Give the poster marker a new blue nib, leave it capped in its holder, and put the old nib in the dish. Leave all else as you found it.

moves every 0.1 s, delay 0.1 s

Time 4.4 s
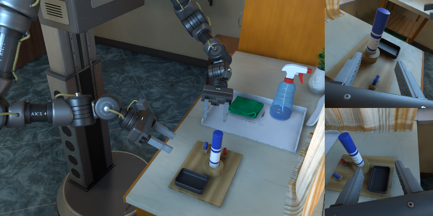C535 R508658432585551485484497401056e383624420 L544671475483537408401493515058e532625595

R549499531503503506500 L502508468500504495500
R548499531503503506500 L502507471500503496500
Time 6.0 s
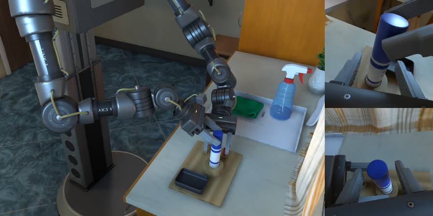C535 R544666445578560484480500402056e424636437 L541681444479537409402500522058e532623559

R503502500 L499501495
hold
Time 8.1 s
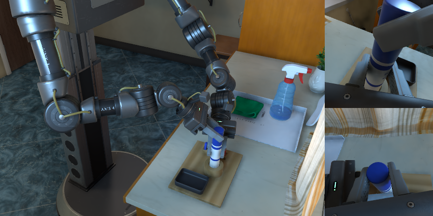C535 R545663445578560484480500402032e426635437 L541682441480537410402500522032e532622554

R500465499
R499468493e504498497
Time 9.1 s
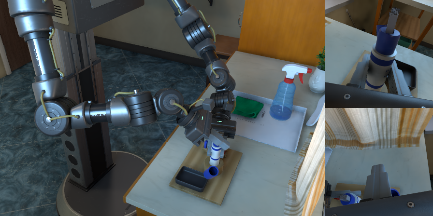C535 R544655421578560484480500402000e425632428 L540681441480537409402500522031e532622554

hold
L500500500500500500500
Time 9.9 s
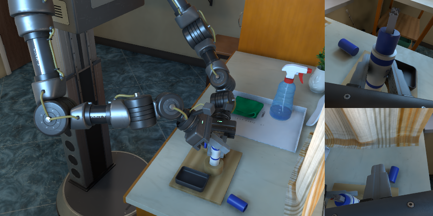C535 R544656420578560484480500402000e425632428 L540681441479536409402500522031e532622554

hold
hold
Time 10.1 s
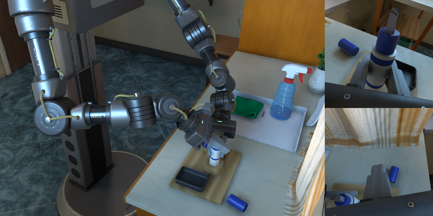C535 R544656420578560484480500402000e425632428 L540681441479536409402500522031e532622554

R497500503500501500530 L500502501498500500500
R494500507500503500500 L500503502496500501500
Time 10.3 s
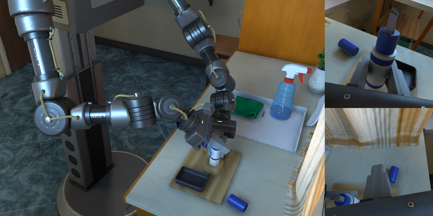C535 R544656420578560484480500402000e425632428 L540681441479536409402500522031e532622554

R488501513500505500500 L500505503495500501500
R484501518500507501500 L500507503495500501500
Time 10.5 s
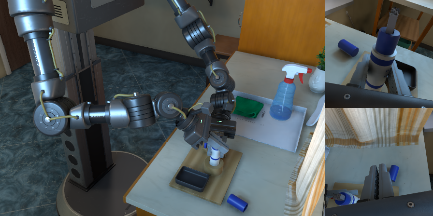C535 R543656421578560483478500402011e424632429 L541681442479533408402500522031e532622554

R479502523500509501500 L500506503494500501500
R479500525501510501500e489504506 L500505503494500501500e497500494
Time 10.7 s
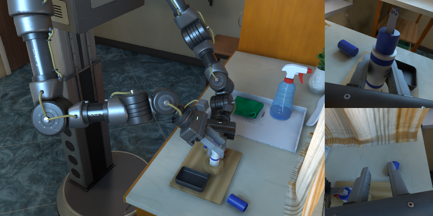C535 R540657425577561479474500403030e421634431 L541683442479530407402500522031e531623553

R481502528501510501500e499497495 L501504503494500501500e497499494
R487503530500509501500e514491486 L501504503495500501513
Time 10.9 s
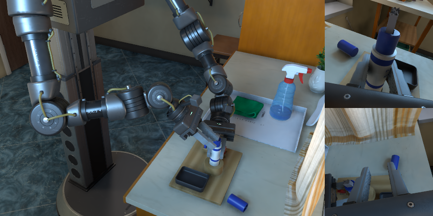C535 R536657430575561474467500405030e419635433 L541684443479526406402500522031e530623552

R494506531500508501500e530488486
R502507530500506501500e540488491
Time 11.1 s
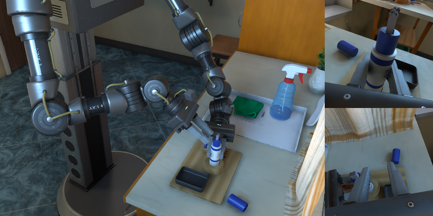C535 R533657436573562470462500408030e421634430 L541685443478522405403500522031e529623550

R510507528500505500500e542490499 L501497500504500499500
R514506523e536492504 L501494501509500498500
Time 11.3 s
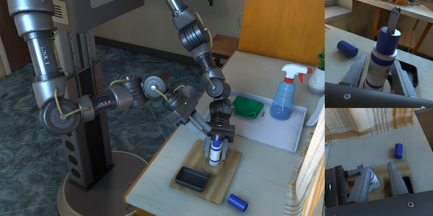C535 R533659443571562467458500409030e428631428 L541685443478521405403500522044e529623549

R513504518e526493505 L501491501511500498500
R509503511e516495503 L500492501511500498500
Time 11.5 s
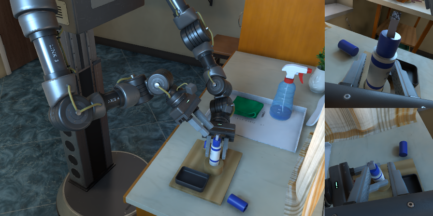C535 R535660447570562465456500410030e436629429 L541684443479527406402500522044e531623553

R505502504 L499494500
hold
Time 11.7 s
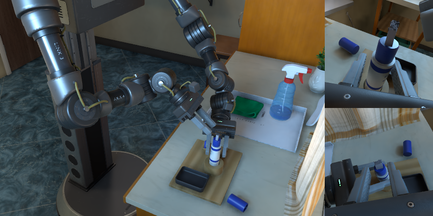C535 R537661450570562465455500411030e439628430 L541682444479534408402500522044e534622556

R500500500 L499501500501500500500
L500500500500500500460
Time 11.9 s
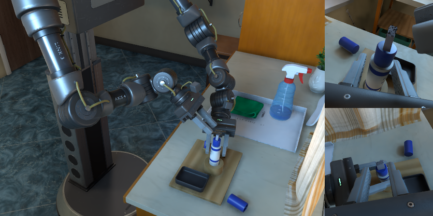C535 R538661450570562465455500411030e440628430 L541682444479536409402500522044e535621557

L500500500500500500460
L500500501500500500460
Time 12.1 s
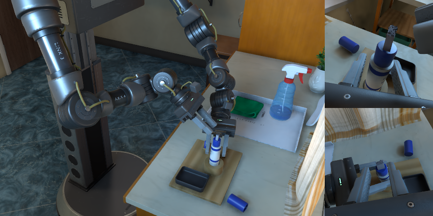C535 R538661450570562465455500410030e440628430 L541682443479536409402500522043e535621557

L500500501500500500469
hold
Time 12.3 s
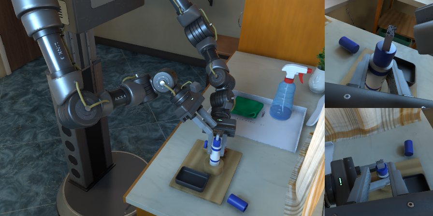C535 R538661450570562465455500410030e440628430 L541682444479536409402500522031e535621557

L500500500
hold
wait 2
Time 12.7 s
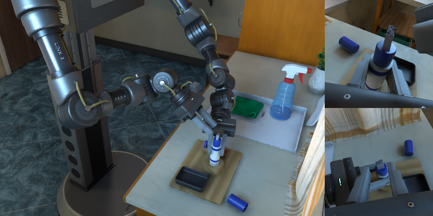C535 R538661450570562465455500410030e440628430 L541682444479536409402500522031e535621557

hold
R506505497e501499498
R512510494e502498498
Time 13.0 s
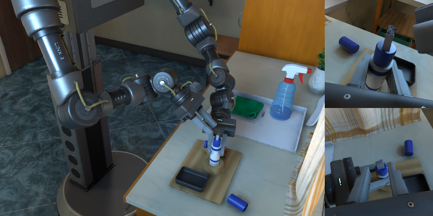C535 R538661450570562465455500410030e440628430 L541682444479536409402500522031e535621557

R515512491
R513511492
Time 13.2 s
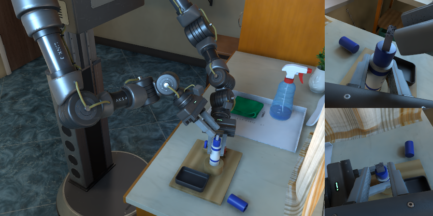C535 R541664449570562465455500411030e440628429 L541682444479536409402500522031e535621557

R507508496500500501500
hold
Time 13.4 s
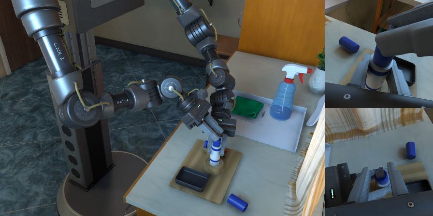C535 R544666447570562465455500411030e440628430 L541682444479536409402500522031e535621557

R501500500
R500499500500500500470
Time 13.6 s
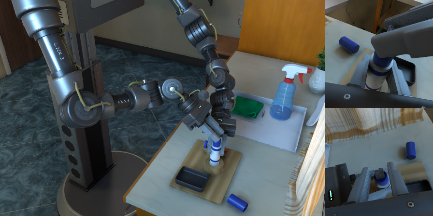C535 R544666447570563465455500411030e440629431 L541682444479536409402500522031e535621557

hold
hold
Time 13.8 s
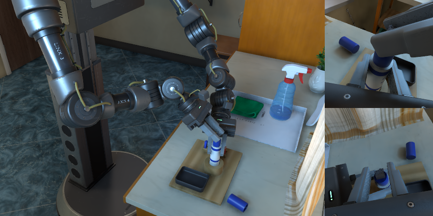C535 R544666447570563465455500411022e440629431 L541682444479536409402500522031e535621557

R500500500
hold
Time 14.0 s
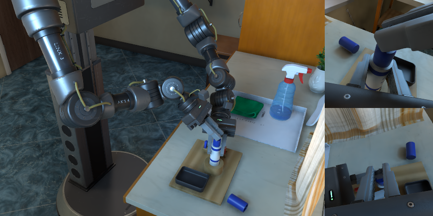C535 R544666447570563465455500411014e440629431 L541682444479536409402500522031e535621557

hold
R500496500
R500492500
R500488500
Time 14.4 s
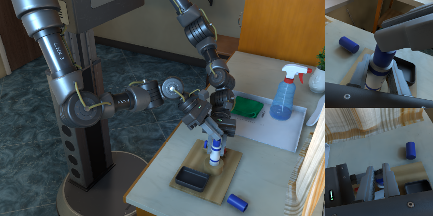C535 R544666447570563465455500411014e440629431 L541681444479536409402500522031e535621557

R500485500
R500483500
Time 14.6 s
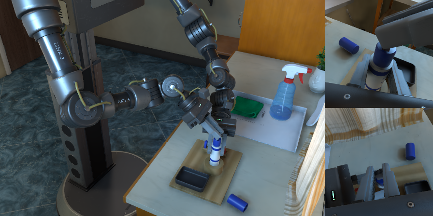C535 R544664447569563465455500411014e441628430 L541681443479536409402500522031e535621557

R500480500
R500486500
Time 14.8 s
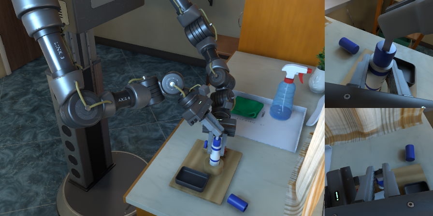C535 R544661447570563465455500411014e441627429 L541681444479536409402500522031e535621557

hold
hold
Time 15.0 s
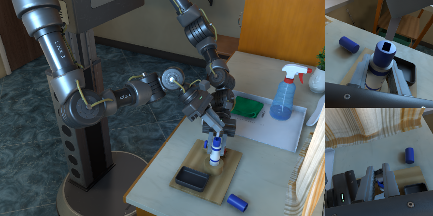C535 R544657447570562465455500411014e443626427 L541682444479536409402500522031e535621557

hold
R492499495
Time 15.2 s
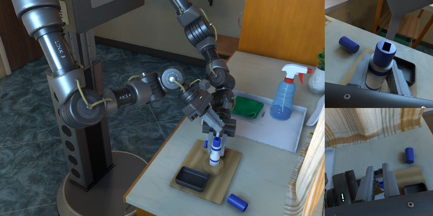C535 R544657447570563465455500411014e443626427 L541682444479536409402500522031e535621557

R484499489
R473502482501500501500
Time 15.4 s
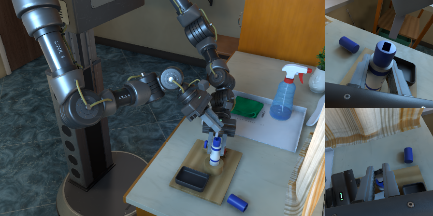C535 R542657446570563465455500411014e442625426 L541682444479536409402500522031e535621557

R467507478502500503500
R468519480504500507500e454515502
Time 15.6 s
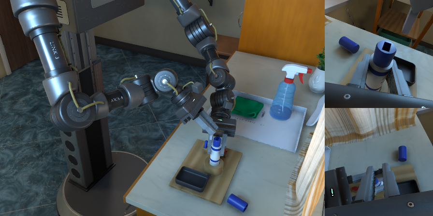C535 R536658442569564465455500411014e437625423 L541682444479536409402500522031e535621557

R474530484506500511500
R480540489507500514500
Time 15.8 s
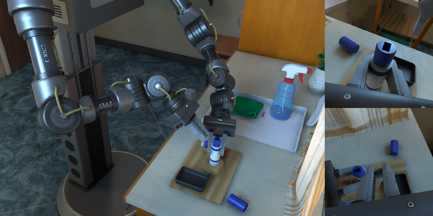C535 R530662438565569468455500411014e428627422 L541682444479536409402500522031e535621557

R483544491507500515500
R485548494507500514500e491519541
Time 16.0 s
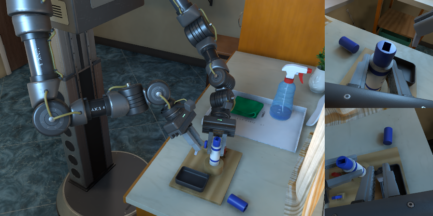C535 R526670436558576471455500411014e421633429 L541682444479536409402500522031e535621557

R488547495506500511500e498512531
R493538498503500507500e501506516
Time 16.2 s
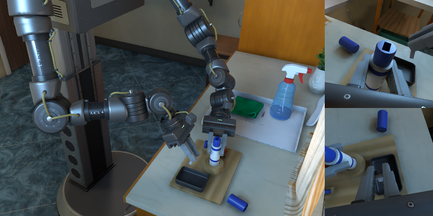C535 R523680435550583475455501411014e419637437 L541682444479536409402500522031e535621557

R497526499501500503500
R499514499
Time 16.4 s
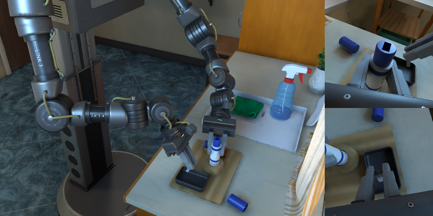C535 R522688434547585476455500411014e419638441 L541682444479536409402500522031e535621557

hold
hold
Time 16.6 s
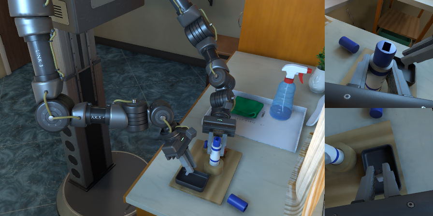C535 R522690434547585477455500411014e419639442 L541682444479536409402500522031e535621557

hold
R500504500
R500509500
